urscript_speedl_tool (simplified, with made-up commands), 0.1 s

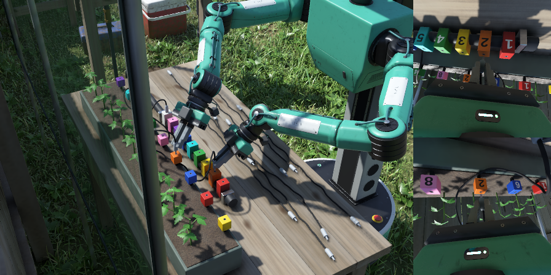R -103 950 1193, -46 70 -55, 77 0 -64, 11. L 22 1023 1184, -68 70 -20, 28 0 -96, 11. Base. Camera 1123, -1 61 79, 100 1 0

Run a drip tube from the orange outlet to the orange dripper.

right: speedl(in_tool([0.026, 0.006, 0.018, 0.00, 0.00, 0.00]), a=5)
right: rq_move(255)
left: speedl(in_tool([0.018, -0.001, 0.010, 0.00, 0.00, 0.00]), a=5)
left: rq_move(255)
set_base([0.000, 0.000, 0.00])
